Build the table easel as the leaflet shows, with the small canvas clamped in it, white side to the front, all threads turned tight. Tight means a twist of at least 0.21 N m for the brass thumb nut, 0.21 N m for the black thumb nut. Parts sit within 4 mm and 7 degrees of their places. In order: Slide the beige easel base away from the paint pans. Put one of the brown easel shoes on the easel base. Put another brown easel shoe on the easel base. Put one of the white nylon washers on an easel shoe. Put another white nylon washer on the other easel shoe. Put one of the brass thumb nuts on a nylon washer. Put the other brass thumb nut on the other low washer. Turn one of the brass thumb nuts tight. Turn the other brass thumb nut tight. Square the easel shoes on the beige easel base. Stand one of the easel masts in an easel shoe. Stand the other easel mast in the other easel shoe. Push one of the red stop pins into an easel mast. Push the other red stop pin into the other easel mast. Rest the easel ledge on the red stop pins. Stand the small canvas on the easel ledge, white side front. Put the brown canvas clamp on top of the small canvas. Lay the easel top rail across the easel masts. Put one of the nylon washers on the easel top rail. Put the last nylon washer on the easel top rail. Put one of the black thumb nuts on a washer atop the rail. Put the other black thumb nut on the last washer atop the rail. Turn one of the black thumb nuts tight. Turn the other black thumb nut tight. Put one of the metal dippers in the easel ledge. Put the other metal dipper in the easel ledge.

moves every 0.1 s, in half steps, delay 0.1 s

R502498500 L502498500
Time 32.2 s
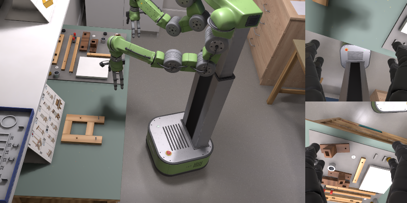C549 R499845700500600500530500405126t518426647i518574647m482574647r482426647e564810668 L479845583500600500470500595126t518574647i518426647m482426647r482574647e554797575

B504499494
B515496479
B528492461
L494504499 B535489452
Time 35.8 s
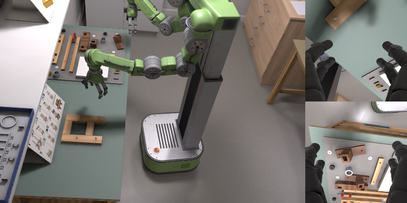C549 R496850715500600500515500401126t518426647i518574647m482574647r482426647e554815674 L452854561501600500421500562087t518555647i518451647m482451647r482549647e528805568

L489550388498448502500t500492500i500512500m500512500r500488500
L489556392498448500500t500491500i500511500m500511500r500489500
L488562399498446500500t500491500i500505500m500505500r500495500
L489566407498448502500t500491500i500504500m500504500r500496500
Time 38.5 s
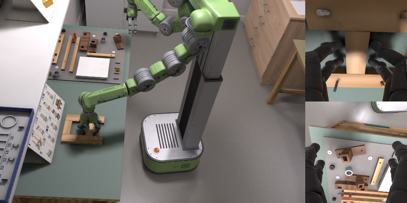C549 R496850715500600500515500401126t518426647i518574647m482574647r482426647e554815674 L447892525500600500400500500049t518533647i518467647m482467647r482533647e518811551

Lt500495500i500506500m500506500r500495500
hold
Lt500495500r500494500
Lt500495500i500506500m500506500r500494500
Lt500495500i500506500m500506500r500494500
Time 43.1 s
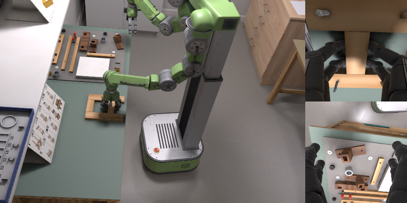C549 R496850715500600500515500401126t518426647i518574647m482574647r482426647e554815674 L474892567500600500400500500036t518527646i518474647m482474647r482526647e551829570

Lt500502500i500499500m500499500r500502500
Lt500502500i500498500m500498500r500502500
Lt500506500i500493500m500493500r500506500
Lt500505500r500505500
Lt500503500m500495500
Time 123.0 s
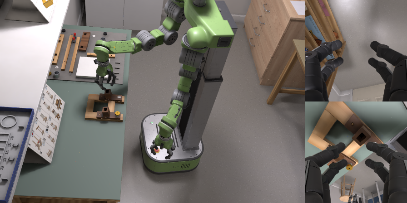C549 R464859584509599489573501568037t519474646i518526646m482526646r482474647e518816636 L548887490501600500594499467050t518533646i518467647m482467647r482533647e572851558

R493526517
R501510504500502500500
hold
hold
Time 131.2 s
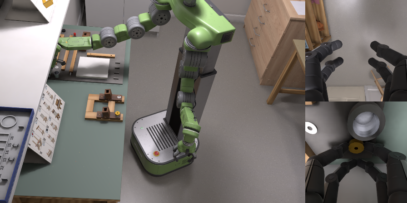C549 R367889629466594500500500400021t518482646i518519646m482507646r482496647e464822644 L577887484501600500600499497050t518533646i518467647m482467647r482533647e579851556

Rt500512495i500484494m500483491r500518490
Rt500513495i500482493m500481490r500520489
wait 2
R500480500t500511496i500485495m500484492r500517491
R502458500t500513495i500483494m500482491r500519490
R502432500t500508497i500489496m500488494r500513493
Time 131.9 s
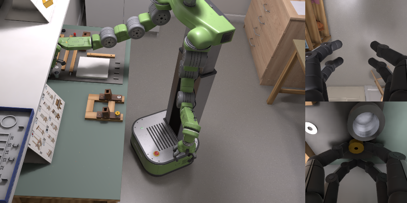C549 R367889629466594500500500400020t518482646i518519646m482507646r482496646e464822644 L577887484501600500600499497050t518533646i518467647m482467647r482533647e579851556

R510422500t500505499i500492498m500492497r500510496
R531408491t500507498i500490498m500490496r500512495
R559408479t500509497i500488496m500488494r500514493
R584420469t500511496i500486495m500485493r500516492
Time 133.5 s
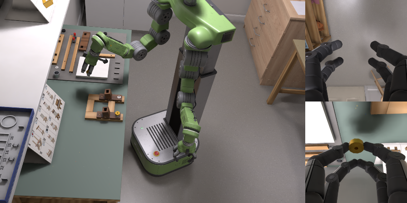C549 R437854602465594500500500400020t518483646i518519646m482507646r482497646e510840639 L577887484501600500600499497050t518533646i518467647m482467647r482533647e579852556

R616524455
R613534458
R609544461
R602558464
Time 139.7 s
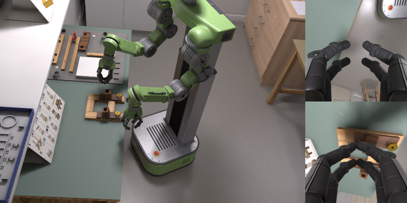C549 R460861593484596477597519513000t518494647i518507647m482507648r482494647e522839648 L502870523495600500592505540021t518519647i518481647m482481646r482519646e565838561

R469506509498428512500t500504498i500495497m500494497r500506497 L432514608503480506500
R469512507498428514500t500503498i500495498 L444524596503482506500
R468516505499430516500i500495498 L460534569503486504500
R470522503497430517500i500495498m500494497 L478532540503490504500
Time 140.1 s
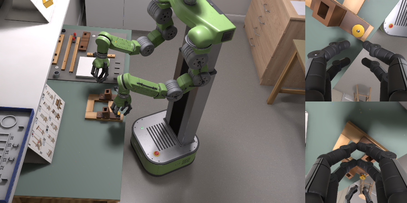C549 R453862594490595470576527559000t518495646i518507646m482507647r482495647e518837648 L487873545492600499585507552021t518519647i518481647m482481646r482519646e559843564

R471526498495430517500t500503499r500505498 L493516517
R475536494495430519500m500495498
R476548490493432521500
R481554485493442517500
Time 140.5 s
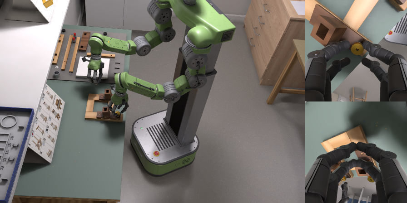C549 R446868594497593464533535587000t518495646i518507647m482507647r482495647e514837648 L484877550491600500583507556021t518519647i518481647m482481646r482519646e558848565

R489558481494460513500t500503498
R495544483497478509500i500496498
R500520490499492504500r500504498
R502502498t500502499
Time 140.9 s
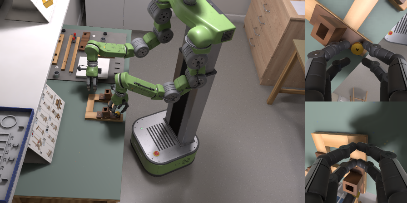C549 R443880590500592460501540592000t518495646i518507646m482507647r482495647e511840647 L484877550491600500583507556021t518519647i518481647m482481646r482519646e558848565

hold
Rm500496498
hold
hold
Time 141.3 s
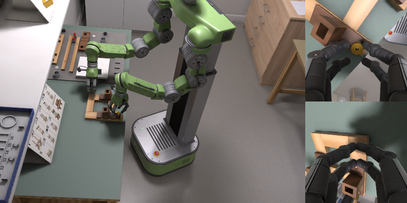C549 R443880590500591459501541591000t518494646i518507646m482507647r482495646e511840647 L484877550491600500583507556021t518519647i518481647m482481646r482519646e558848565

R504498499
Rm500496498r500504498
hold
hold
R501516494500498500500e495514497 L504508499
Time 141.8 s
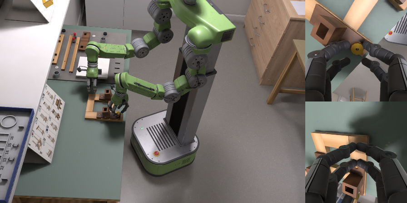C549 R444880589500591459501541591000t518494646i518507646m482507646r482495646e512841647 L484877550491600500583507556021t518519647i518481647m482481646r482519646e558848565

R502532486m500496498 L504516501
R502534486 L502512502
R500524490
R503518493
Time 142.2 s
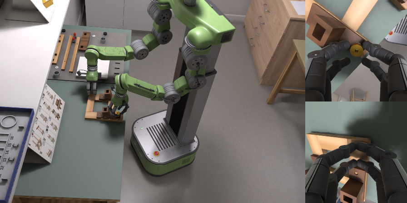C549 R443886587500591459500541591000t518494646i518507646m482508646r482495646e511843646 L484879550491600500583507556021t518519647i518481647m482481646r482519646e558850565

R504512497r500503498
R502508498
R502510498
Ri500497499
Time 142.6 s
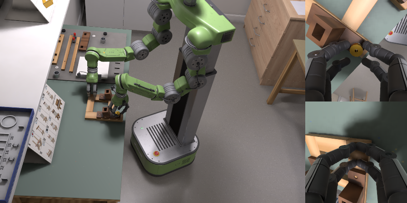C549 R444888586500591459500541591000t518494646i518507646m482507646r482494646e511844646 L485879550491600500583507556021t518519647i518481647m482481646r482519646e558850565

Rm500497499
R502508498t500502499
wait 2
Ri500498499
Rm500498499 L500504500t500498499i500503499m500502499r500498499
L500510500498500500500t500495498i500508497m500507498r500493498
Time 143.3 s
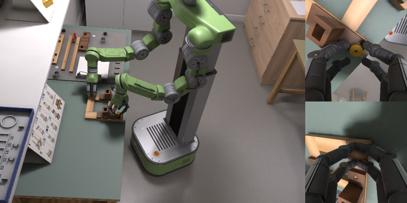C549 R444888586500591459500541591000t518494646i518506645m482507645r482494646e511844646 L485879550491600500583507556021t518519647i518481647m482481646r482519646e558850565

Re500504500 L500516500t500499500i500502500m500501500r500498500e506502501
L500518500t500497499i500506498m500505498r500494498e504502501
Rr500503499 L502514500t500502501i500496501m500497501r500502501e504504501
Li500497501m500498501r500502501e502504500
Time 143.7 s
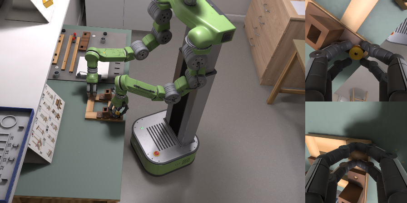C549 R444888586500591459500541591000t518494646i518506645m482507645r482494646e511844646 L484883550491600499583508556013t518516645i518486645m482485645r482514645e559851566

L500500498t500502501m500497502
Rt500502499
hold
L502500500502484500500t500499499i500502499m500503499r500497499
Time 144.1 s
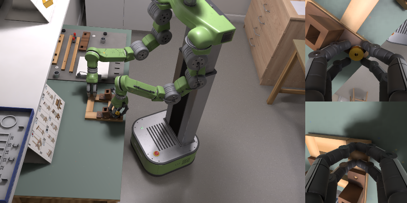C549 R444888586500591459500541591000t518494646i518506645m482507645r482494646e511845646 L484883550491600499583508556018t518517646i518483646m482482647r482517646e559852566

L502500500504456499500t500495498i500508497m500508497r500492497
L502500500506436501500t500496500i500504500m500505500r500496500
L502500500506430501500r500498501
L500500500506444501500t500499502i500501502m500501502r500499502
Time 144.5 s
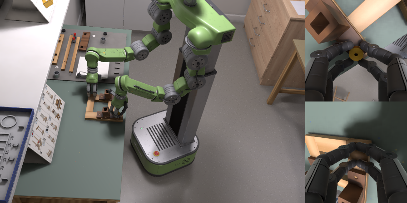C549 R444888586500591459500541591000t518494646i518506645m482507645r482494646e511845646 L485883550491600499560506580010t518514645i518488645m482488645r482512645e558853565

Rt500501499 L500498500502472500500t500497501i500497501m500504501r500497501
Ri500499500 Lt500496500m500505500r500496500
Lt500495500m500506500r500495500
Rt500502499 Lt500495500m500506500r500499500
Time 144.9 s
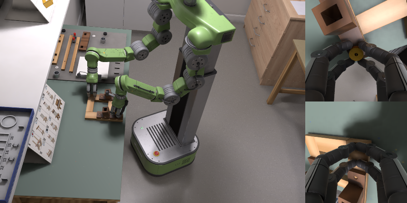C549 R444888586500591459500541591000t518493646i518506645m482507645r482494646e511845646 L484883550491600499543505590009t518511647i518485647m482491647r482511647e558854565

L502500500498524500500t500499499i500503499m500503499r500498499
L502502500496568501500t500496497i500508497m500507496r500493496
Rm500499499r500503498 L500502500492598499500t500493496i500513495m500512493r500487494
L500500498490608500500t500493496i500512495m500512493r500487494
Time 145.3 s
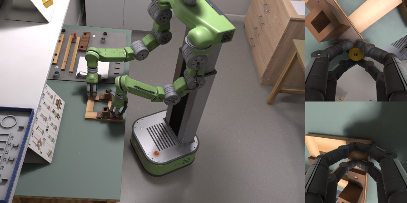C549 R444888586500591459500541591000t518493646i518506645m482507645r482494646e511845646 L485883550491600500569506572003t519507645i518489645m482494646r482508646e558853565

L500498500490612500500t500494498i500509497m500511495
Ri500498500 L502498500490610500500
L502498500490610500500
L502498500490610500500i500508497r500490496
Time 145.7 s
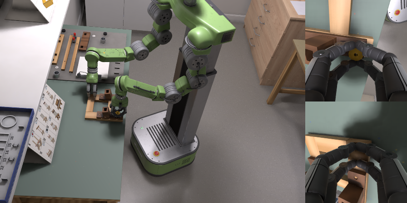C549 R444888586500591459500541591000t518493646i518506645m482507644r482494645e511845646 L484883550491600499600509500000t519504644i518492644m482498644r482505645e559850566

L502498500490610500500t499495498i500509497m500509496
L502498500490612500500
L500498500490612500500
L502498500490610500500
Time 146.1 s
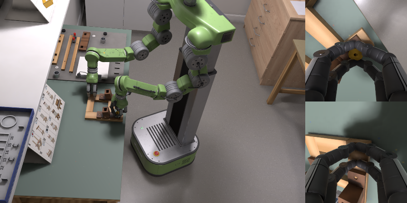C549 R444888586500591459500541591000t518493646i518506645m482507644r482494645e511845646 L484883550491600499568506427000t519504645i518492645m482498645r482505645e561847566

L502498500490610500500i500510496m500510495r500489495
L502500500490610500500t499495498
Ri500499500 L502500500490610500500
L502498500490610500500
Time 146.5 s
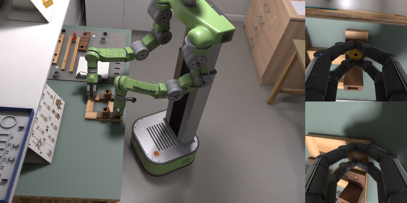C549 R444888586500591459500541591000t518493646i518506645m482507644r482494645e511845646 L484883550491600500496499400000t519504645i518492645m482498645r482505646e562844566

Rm500499500 L502498500490612500500
L502500500490612502500
L502498500490610502500
L502498500490610500500t500494497r500488494
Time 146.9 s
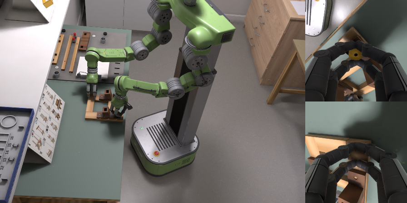C549 R443888586500591459500541591000t518493646i518506645m482507644r482494645e511845646 L484883550491600500425493434000t519504645i518492645m482498645r482505646e563841566

L502500500490610500500
Rt500502499e500504500 L502498498490610500500e506474501
Rr500503499 L502498498490612500500
L500500500490612500500e502492500
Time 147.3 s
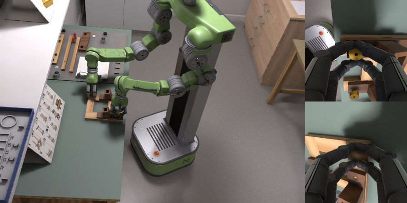C549 R444888586500591459500541591000t518493646i518506645m482506644r482494645e511845646 L485883550492600499401492509000t519504645i518492645m482498645r482506646e564837567

L502500500490610502500
Re502494502 L500498500490610502500e500506500
Rt500502499r500503499 L500498500490612500500
L500498500490612500500r500487494e498502500
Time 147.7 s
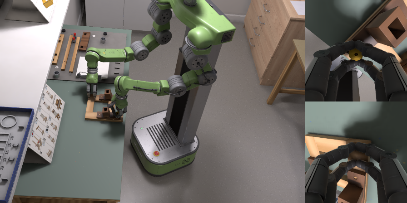C549 R443888586500591459500541591000t518493646i518505645m482506644r482493645e511845646 L484883550491600500438495578000t519504645i518492645m482499644r482506646e564835567

L500500500490610500500
L500498500490610500500e500498500
L500498502492590499500t499496498i500509496m500507497r500489495
Ri500501500 L500498502496552501500t499503500i500502499m500498500r500497498
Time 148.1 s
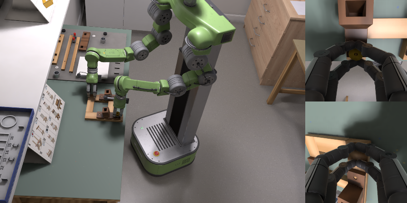C549 R443888586500591459500541591000t518493646i518505645m482506644r482493646e511845646 L485883550491600499512502599000t519504645i518492645m482499644r482506646e564835567

L500500502498522502500t499510501i500495501m500488502r500507500
Lt499512501i500492501m500485502r500511500
L500498502500502500500t499511502i500491502m500483503r500512502
Lm500487502r500508501
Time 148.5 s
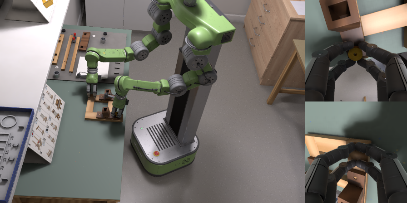C549 R444888586500591459500541591000t518493645i518506644m482506644r482493646e511845646 L484883550491600499527503596011t518514646i518487646m482489646r482512646e564834567

Lt500502501i500498501m500493501r500503501
L502500500m500499500
L502502498t500499500m500503500r500499500
L501502496504476499500
